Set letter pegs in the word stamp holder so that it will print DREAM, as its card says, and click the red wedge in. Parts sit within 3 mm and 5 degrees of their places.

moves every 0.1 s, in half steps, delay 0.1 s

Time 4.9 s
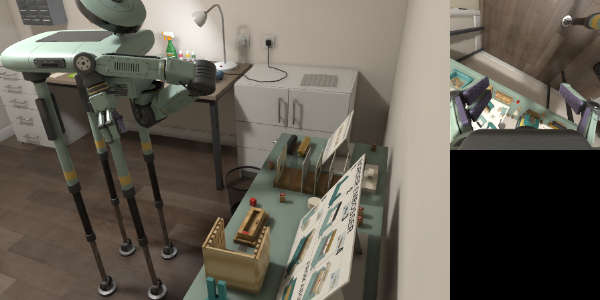C530 R404636509530592474499528596120e473600536

hold
B504500501
B514499505
B528498511
B542498516
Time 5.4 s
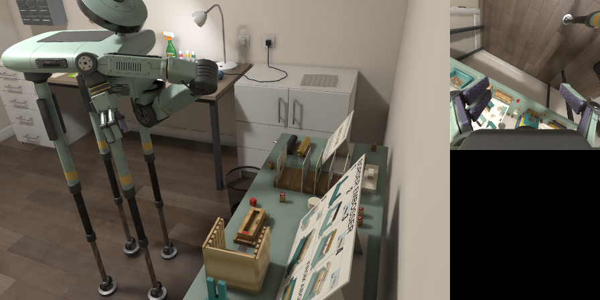C530 R408636509531592474498528596120e476600536

B553498520
B562497523
B566497525
B566497524
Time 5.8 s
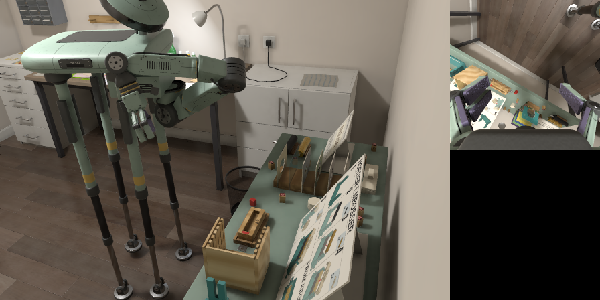C530 R435636507532592476492528596120e498600538

B563498523
B556498521
B545498517
B533498513
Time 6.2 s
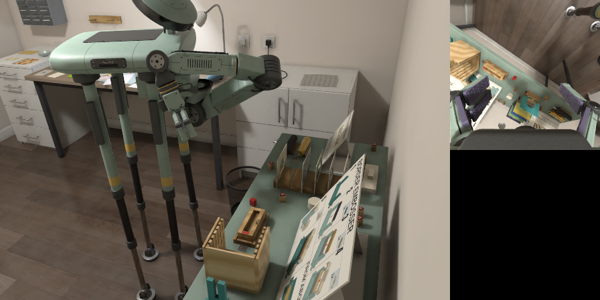C530 R465636506533592478486528595120e527600541

B519499507
hold
hold
hold
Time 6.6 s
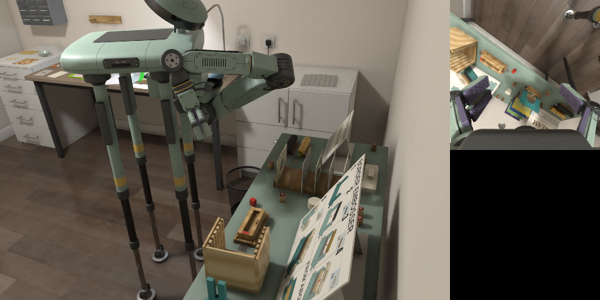C530 R473636506533592478484528595120e538600543

hold
hold
hold
hold
R505512494498498504460
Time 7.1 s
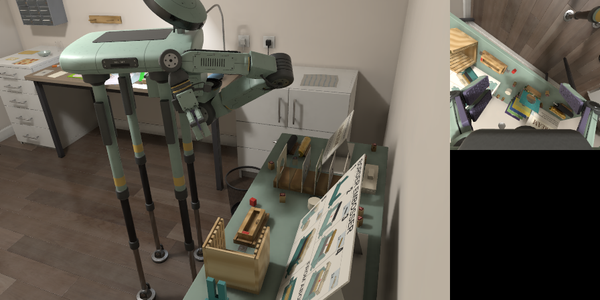C530 R473636506534592478485528595120e537600543

R513528483494496509460
R525554469489492516460
R536576458485490521460e554558540
R558586457488492521460e564562567
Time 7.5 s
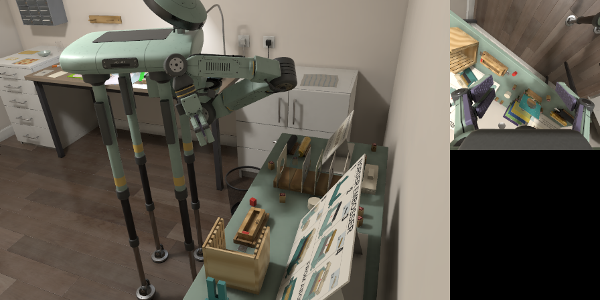C530 R475641503529593476480531593106e541606544

R579580466492498516460e567570584
R602556494502510506460e557552607
R618532522515518496463e543534615
R615514544525518497500e525508618
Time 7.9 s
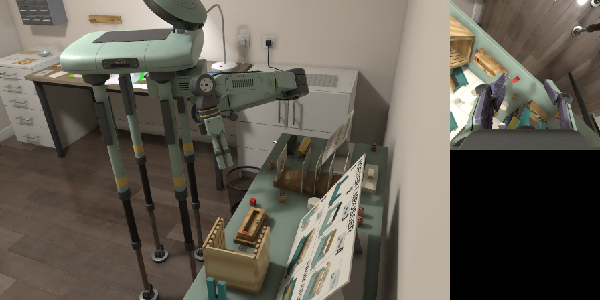C530 R490657497519594472476532592070e554618560

R601512552531512502500e514506596
R569508543526506505500e502492570
R543504528518504504500e495480546
R521502515e492478526
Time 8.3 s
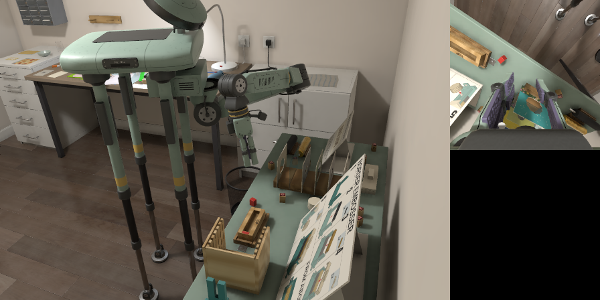C530 R510660506516598488485515598042e558620580

R506500505503500500500
R500500500
hold
hold
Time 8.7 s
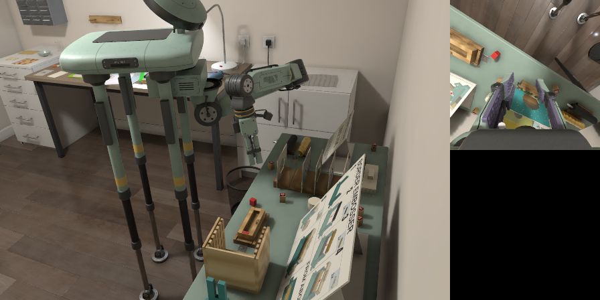C530 R513660508515598492486511598042e557617584

hold
R507504512502494499494
R515510526503486500500
R528516554505476504500
R541522579508468504500e499518586
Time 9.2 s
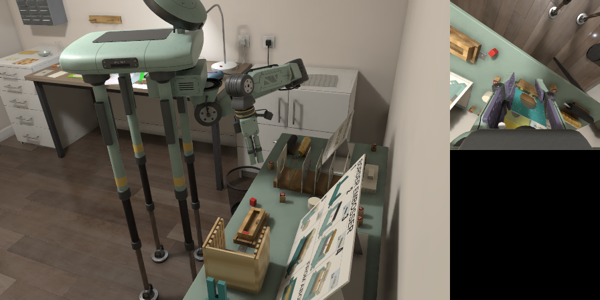C530 R514661510516598493481510598037e557618586

R556524596510464503500e479494620
R563526598508462501500e466488629
R555532574506468501500e473502602
R539540546503476500500e488520564
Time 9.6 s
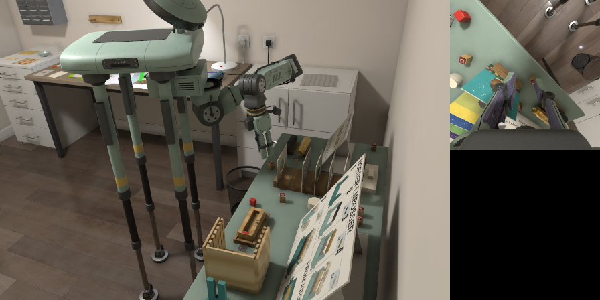C530 R524665528514599502458504591036e554618607

R521542519e497518527
R508536507
R501520502
R500508500
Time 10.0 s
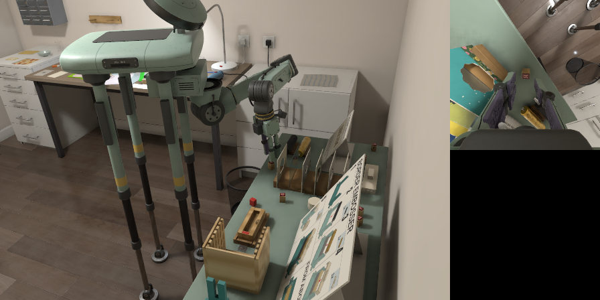C530 R530673534513599504449503586036e552622616

hold
hold
hold
R501508502
R501516502500502500500
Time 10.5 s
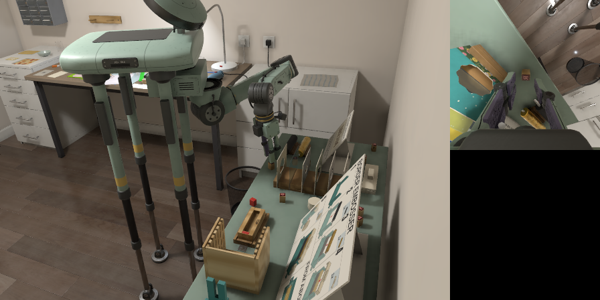C530 R530674534514599504449503586036e552622616

R502524503
R501526502500502500500
R501524502
R500516500
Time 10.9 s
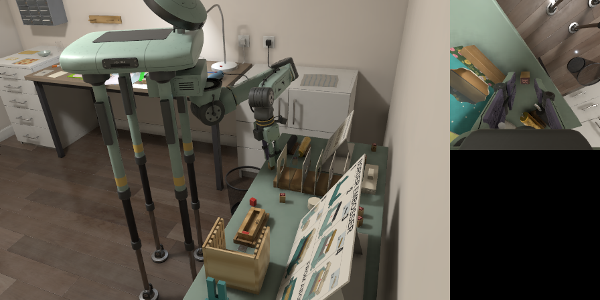C530 R530679534514599504450503587036e553625616

R500508500
hold
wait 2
R500500500500500500479
hold
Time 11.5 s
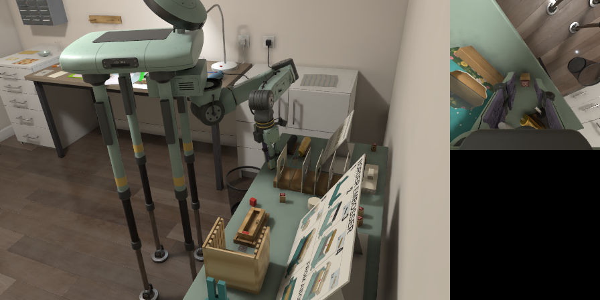C530 R530681534514599504450503587036e553626616

hold
hold
hold
hold
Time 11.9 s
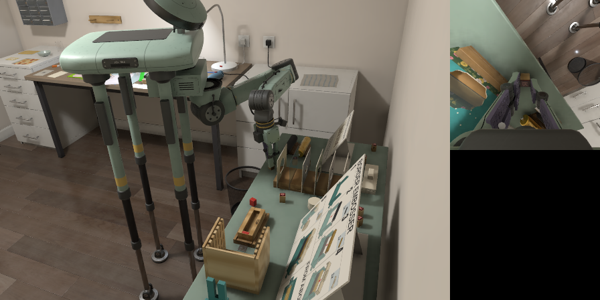C530 R530681534514599504450503587019e553626616

hold
R500500500500500500494
hold
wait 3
R500488500
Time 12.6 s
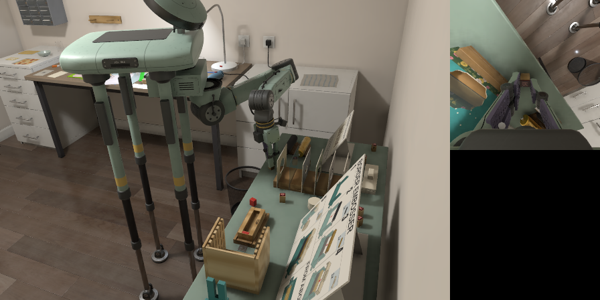C530 R530681534514599504450503587019e553626616

R500472500
R500452500
R500440500e491472502
R496436495497500500500e489466498
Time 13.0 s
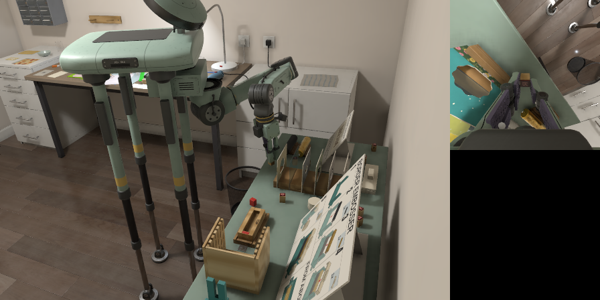C530 R530676534514599504450503587019e552624616

R488442487494498499500
R464450462484494495500
R438460436472490493500
R424466417462486493500
